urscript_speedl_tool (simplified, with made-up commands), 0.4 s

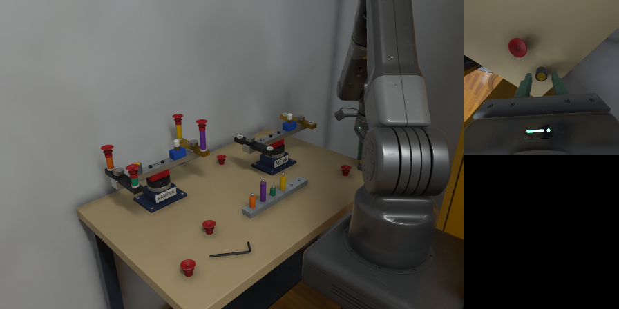R 393 548 1059, 0 100 0, 3 0 100, 40. Base. Camera 1380, -1 44 90, 100 2 0

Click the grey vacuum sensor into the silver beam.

speedl(in_tool([0.000, 0.000, 0.024, 0.00, 0.00, 0.00]), a=5)
rq_move(161)
set_base([0.000, 0.000, 0.000])
